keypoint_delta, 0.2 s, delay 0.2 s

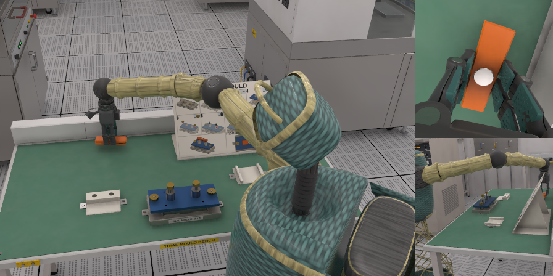R -375 1067 1570, 1 100 0, -3 0 100, 36. Base. Camera 1122, 2 56 83, 100 -3 0

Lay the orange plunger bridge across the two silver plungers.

R518408481498501535500501463 B500500500
